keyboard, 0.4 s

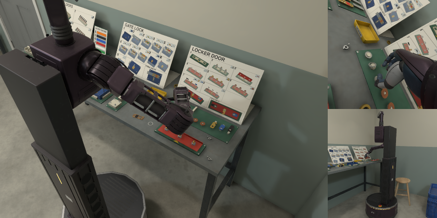R 69 944 1023, 0 100 1, 3 -1 100, 14, tips 14 21 91, 14 57 92, 5 37 62, -8 33 55, -18 33 50. Base. Camera 1803, 0 68 73, 100 0 0

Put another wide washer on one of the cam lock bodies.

> a9 f8 w24 e19 z8
